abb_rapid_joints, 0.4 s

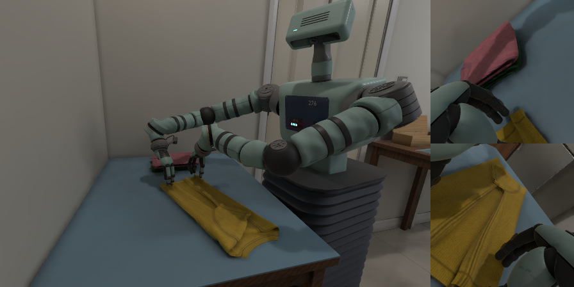R joints 63 50 -51 71 131 -86 -47, 554 -193 38, 0 0 -100, -8 100 1, 37, tips 13 14 104, 18 64 106, 4 64 105. L joints 75 3 -65 74 74 -67 25, 431 -218 38, 0 0 -100, -26 97 0, 37, tips 13 -15 105, 18 -64 105, 3 -64 105. Torso joints 205. Base. Camera 714 542 371, -41 -88 -25, -91 42 4
T_ROB_R: MoveAbsJ [62.8,49.9,-50.9,71.4,130.7,-85.8,-46.9], vmax, fine, tool0;
T_ROB_R: g_MoveTo 37.4;
T_ROB_R: Set_thumb [12.6,14.3,104.3];
T_ROB_R: Set_index [17.7,64.1,105.6];
T_ROB_R: Set_middle [3.7,64.3,105.3];
T_ROB_L: MoveAbsJ [75.3,2.8,-65.2,73.9,73.9,-66.5,24.6], vmax, fine, tool0;
T_ROB_L: g_MoveTo 37.0;
T_ROB_L: Set_thumb [12.8,-14.6,104.5];
T_ROB_L: Set_index [17.5,-64.2,104.9];
T_ROB_L: Set_middle [3.4,-64.2,105.2];
Set_torso [205.1];
Set_base [0.0,0.0,0.0];

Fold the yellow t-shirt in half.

T_ROB_R: MoveAbsJ [61.9,49.0,-50.9,71.0,129.6,-84.8,-47.7], vmax, fine, tool0;
T_ROB_R: g_MoveTo 37.2;
T_ROB_R: Set_thumb [12.5,14.6,104.3];
T_ROB_R: Set_middle [3.7,64.3,105.4];
T_ROB_L: MoveAbsJ [74.1,2.5,-65.8,73.1,72.8,-65.2,23.6], vmax, fine, tool0;
T_ROB_L: Set_thumb [12.9,-14.4,104.5];
T_ROB_L: Set_index [17.5,-64.4,104.9];
T_ROB_L: Set_middle [3.4,-63.7,105.3];
Set_base [0.2,-0.1,0.0];
